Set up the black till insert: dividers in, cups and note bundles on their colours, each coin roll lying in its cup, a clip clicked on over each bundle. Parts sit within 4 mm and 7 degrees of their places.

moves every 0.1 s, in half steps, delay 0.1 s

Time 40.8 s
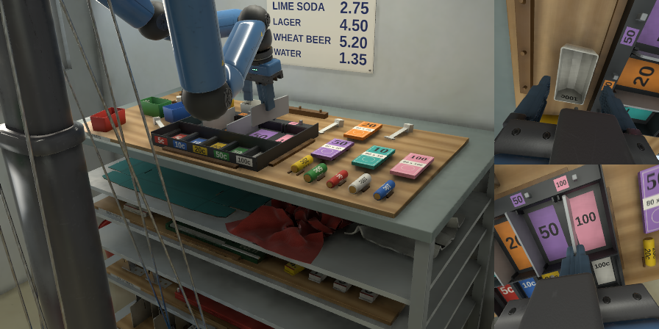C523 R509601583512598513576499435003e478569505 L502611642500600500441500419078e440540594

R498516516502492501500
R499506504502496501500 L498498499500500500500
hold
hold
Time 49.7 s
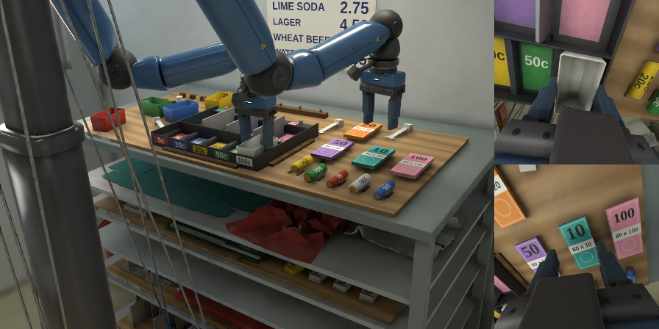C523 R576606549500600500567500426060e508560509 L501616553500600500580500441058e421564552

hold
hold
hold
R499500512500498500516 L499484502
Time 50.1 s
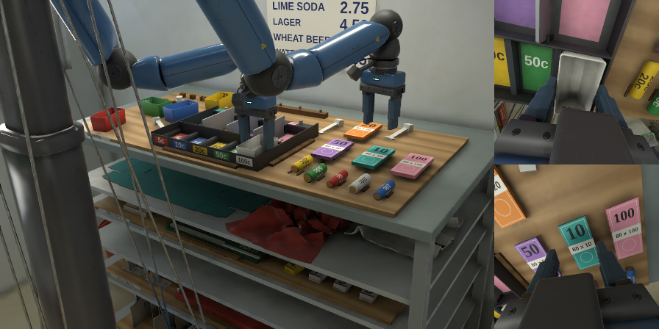C523 R576605549500600500567500426060e508560509 L501616553500600500580500441062e421564552

R500500530500496500500 L499454504
R499500554500492500500 L493444525
R497502576500490500500 L484454561503498500500
R497504590500488500500 L476476587504496498516
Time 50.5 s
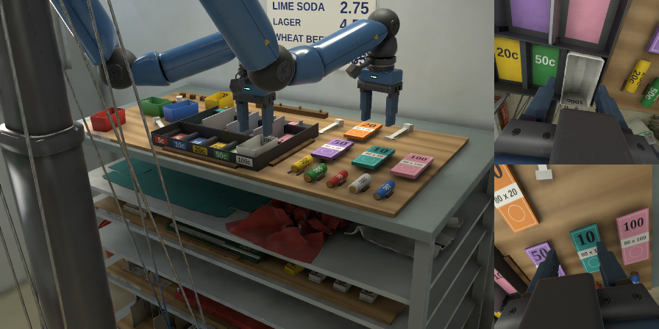C523 R576606558500600500570500429060e510559513 L500607557501600501580500441062e421564553

R497502596500488500500 L474492601504496498500
R496502598500488500500 L471502604504498498500
R496504595501486498500 L472504602504496498500
R497516580501488498500 L474504601504496498500
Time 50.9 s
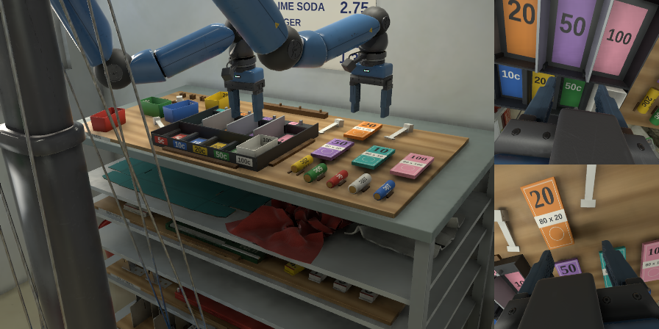C523 R575607582500600499577500437076e516548528 L494606582503600504582500443073e416565560

R498538559503492500500 L474504601504496498500
R501550536502496501500 L474504601504496498500
R500550513500498500500 L474502601506496499500
R500534503 L472502602507496498500
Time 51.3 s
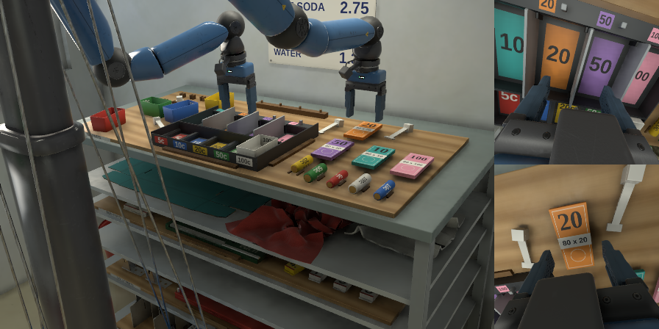C523 R575615591500600499580500440076e519542535 L489607601504600506584500445078e415565565

R498516499 L472502602505496496500
L472502602504496498500
L474502601504496498500
L474504601504496498500
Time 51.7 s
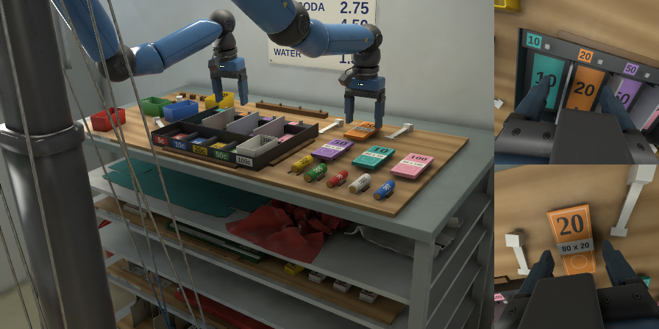C523 R575619591500600500580500440076e520540536 L482608627506599509586500448078e415563575

L474504603507496498500
L474502603
L472502602504496498500
L475502599505496496500
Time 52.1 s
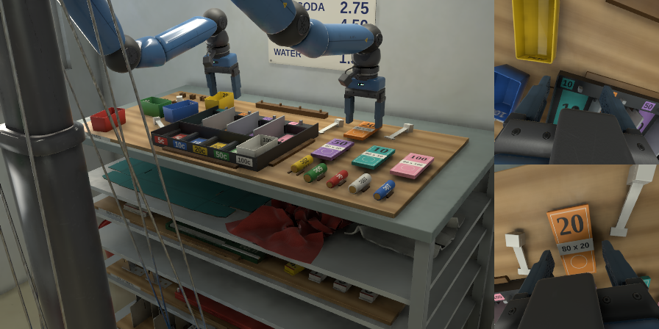C523 R575619591500600500580500440076e520540536 L476609650507599512587500451078e417559585

R500498500 L476502595505496496500
L480500575
L488500546503498500500
L492500527
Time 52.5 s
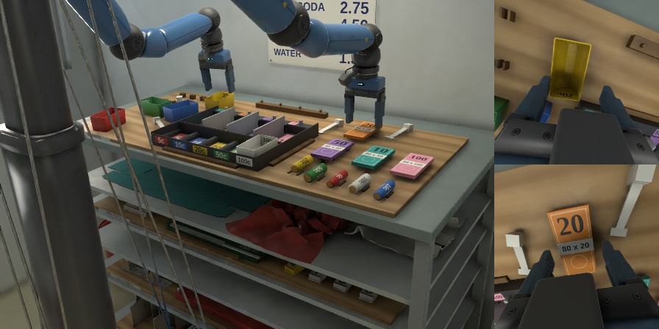C523 R575619591500600500580500440076e520540536 L472609667508599515588500452078e418554594

L494500518
L496498515
hold
hold
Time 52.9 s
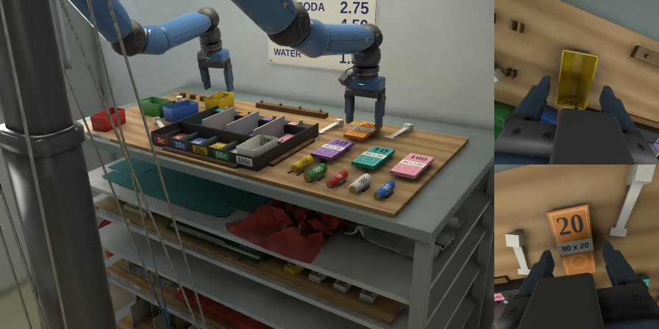C523 R575619591500600500580500440076e520540536 L471609670508599515588500453078e418552597

hold
hold
R500518500
R500534503
R498524503
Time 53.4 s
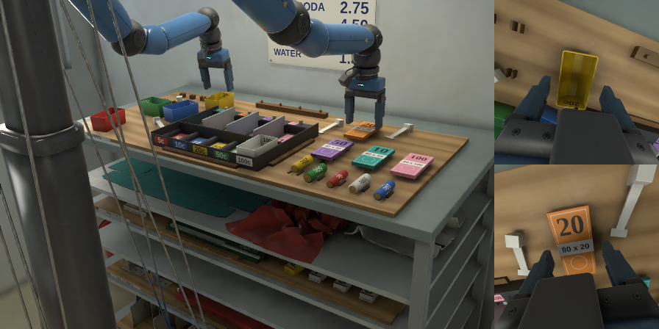C523 R575621591500600500580500440076e522537538 L471609670508599515588500453078e418552597

R499506502
hold
hold
hold
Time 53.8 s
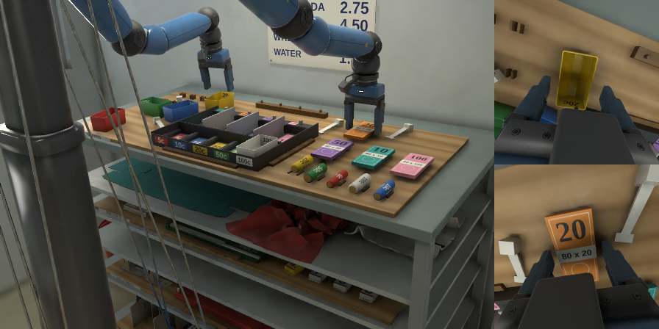C523 R575623591500600500580500440076e522537538 L471609670508599515588500453078e418552596

hold
R500500500500500500460
R500500500500500500460
R500498500500500500460
R500498500
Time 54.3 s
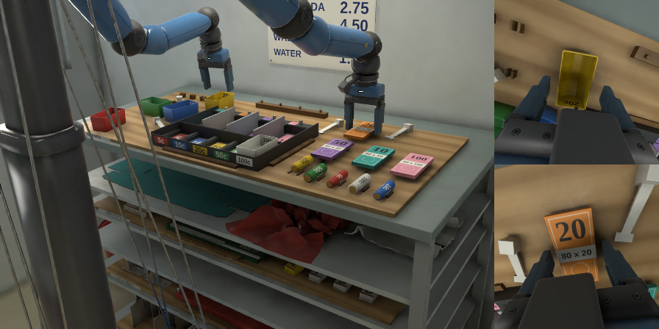C523 R575623591500600500580500440076e522537538 L471609670508599515588500453078e418552596

R500500500500500500460
R500500500500500500490
R500484500500500500490
R500456500500500500490
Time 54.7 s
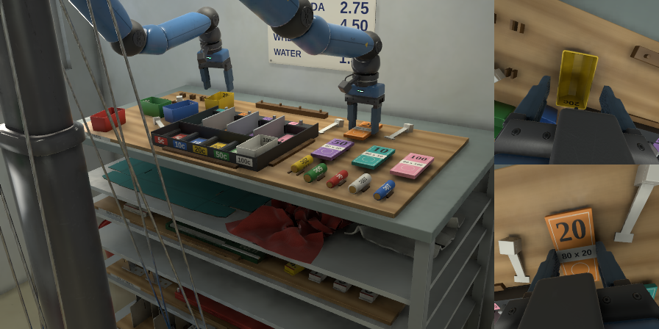C523 R575623591500600500580500440057e521538538 L471609670508599515588500453078e418552596

R485434503
R458424506
R430440509
R409470514500500500500
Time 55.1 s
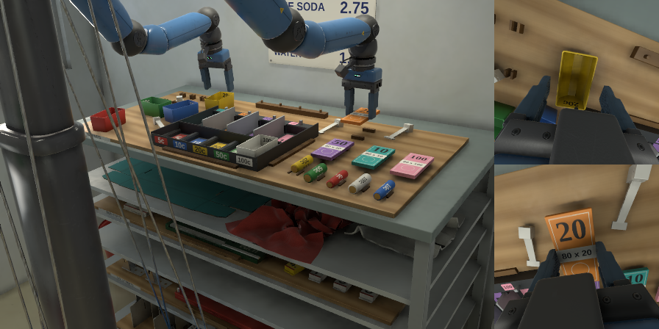C523 R569609592500600500580500440057e513547533 L471609670508599515588500453078e418552597

R398492518
R395500518
R395502518
R395502518
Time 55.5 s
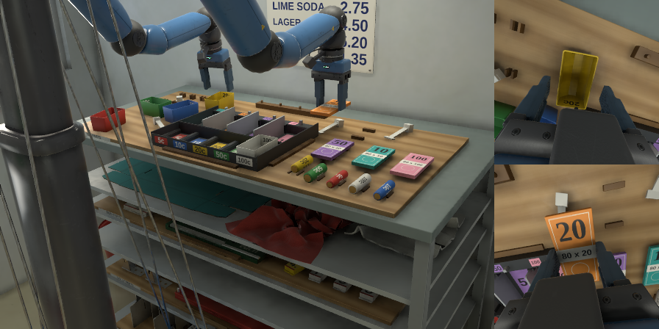C523 R547607596501600500580499440057e500555530 L471609670508599515588500453078e418552597

R395500518
R395500518
R397500517
R397500517
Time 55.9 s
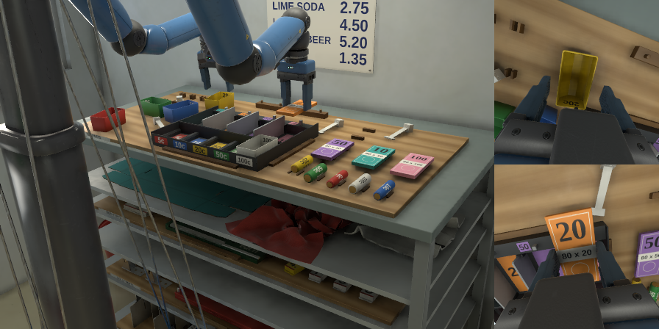C523 R524607600501600500580499440057e489560528 L471609670508599515588500453078e418552597

R395500518
R397500520
R397500517
R397500517
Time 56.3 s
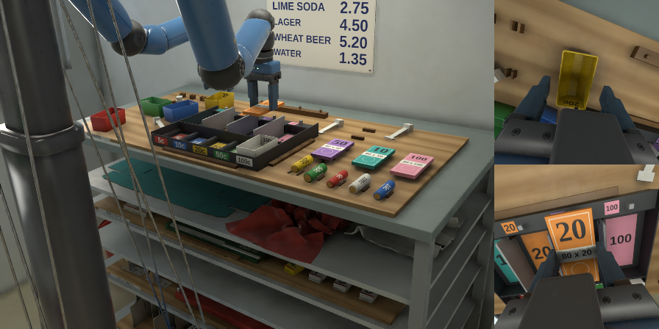C523 R504607604501600500580499440057e483561528 L471609670508599515588500453078e418552597

R411504515
R433514512
R462516507
R486508502
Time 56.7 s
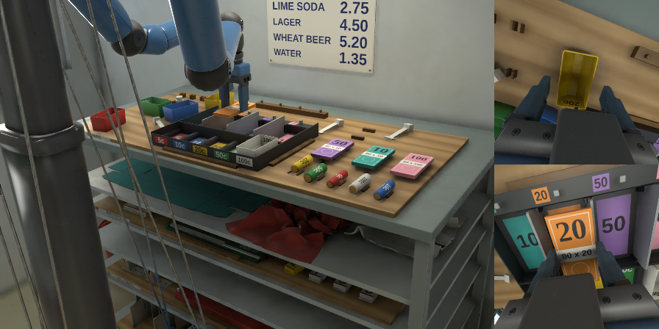C523 R483610607501600500580499440057e476561528 L471609670508599515588500453078e418552596

R497502500
hold
hold
R499508502507500508500
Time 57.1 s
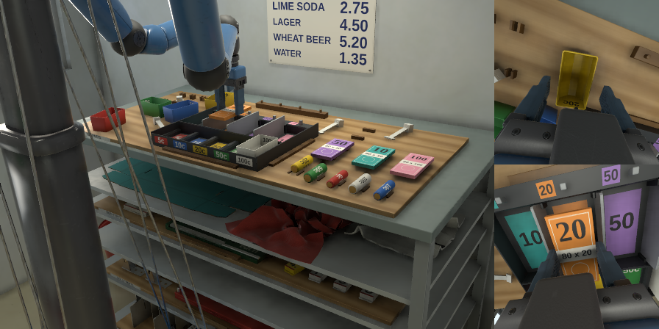C523 R482610608500600500580500440057e475561528 L471609670508599515588500453078e418552596

R498520503510500513500
R498526503509500512500
R496526502507500508500
R496524502
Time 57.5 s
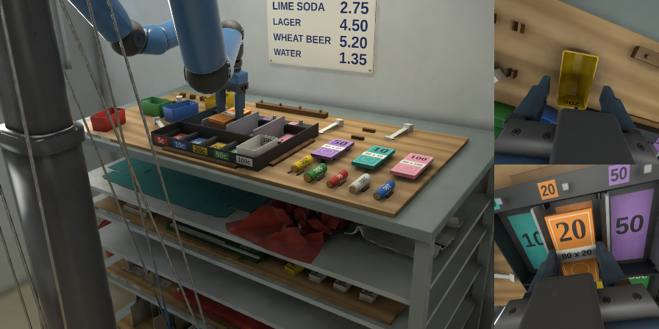C523 R482614608493600505580509440057e477562526 L471609670508599515588500453078e418552597

R499522502
R500516500
R501512498
R504506495
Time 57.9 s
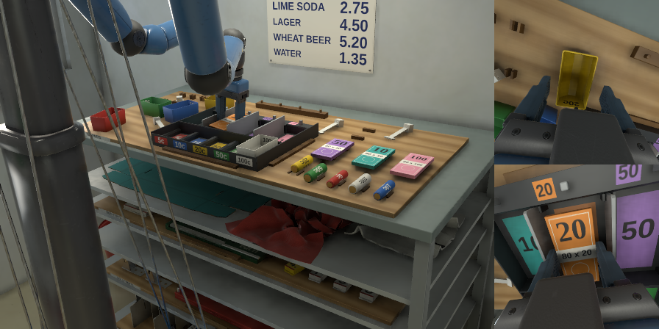C523 R481619608492599507579511440057e477563525 L471609670508599515588500453078e418552596

R506500495
hold
hold
hold
R504502498498500496500
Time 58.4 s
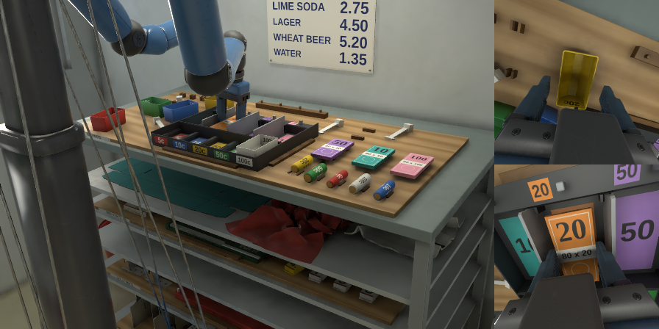C523 R482620608492599507579511440057e477563525 L471609670508599515588500453078e418552597

R504506498495500494500
R502510497493498492500
R501510498493498492500
R501510498495500494500
